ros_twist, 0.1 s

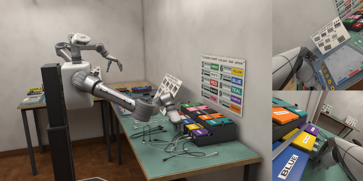R 631 -336 24, 16 -3 -99, -11 -99 1, 0, tips 18 44 123, 20 58 124, 7 48 67, -11 47 60. L 356 449 332, 0 0 -100, -100 0 0, 104, tips 9 10 133, 25 -112 135, 6 -113 135, -11 -113 131. Base. Camera 86 -1536 633, 22 95 -24, 97 -24 -5

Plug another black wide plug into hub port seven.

right_twist: {linear: {x: 0.000, y: 0.000, z: 0.000}, angular: {x: 0.00, y: 0.00, z: 0.00}}
right_gripper: {position: 0.000}
right_thumb: {thumb_x: 0.000, thumb_y: 0.000, thumb_z: 0.000}
right_index: {index_x: 0.000, index_y: 0.000, index_z: 0.000}
right_middle: {middle_x: 0.000, middle_y: 0.000, middle_z: 0.000}
right_ring: {ring_x: 0.000, ring_y: 0.000, ring_z: 0.000}
left_twist: {linear: {x: 0.000, y: 0.000, z: 0.000}, angular: {x: 0.00, y: 0.00, z: 0.00}}
left_gripper: {position: 0.104}
left_thumb: {thumb_x: 0.000, thumb_y: 0.000, thumb_z: 0.000}
left_index: {index_x: 0.000, index_y: 0.000, index_z: 0.000}
left_middle: {middle_x: 0.000, middle_y: 0.000, middle_z: 0.000}
left_ring: {ring_x: 0.000, ring_y: 0.000, ring_z: 0.000}
cmd_vel: {linear: {x: 0.000, y: 0.000}, angular: {z: 0.00}}
